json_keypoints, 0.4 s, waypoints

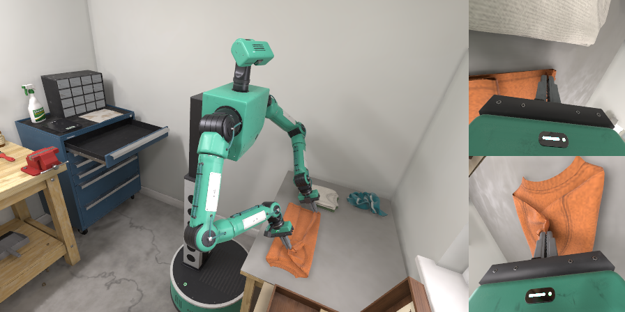R 443 -151 846, 58 0 -82, -82 0 -58, 2. L 524 211 829, 58 0 -82, 82 0 58, 3. Base. Camera 461 -1053 1740, -31 83 -47, 91 40 10
{"right": {"points": [373.6, -151.6, 943.8, 451.6, -151.4, 852.0, 433.6, -151.5, 839.4]}, "left": {"points": [454.6, 211.3, 927.3, 533.2, 211.0, 835.9, 514.2, 210.9, 822.6]}, "base": [0.0, 0.0, 0.000]}

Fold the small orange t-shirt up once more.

{"right": {"points": [364.0, -152.0, 927.1, 443.6, -151.4, 836.7, 427.6, -151.5, 824.8]}, "left": {"points": [450.4, 211.1, 921.4, 531.9, 211.2, 832.4, 512.3, 211.1, 817.8]}, "base": [0.2, 0.1, 0.000]}
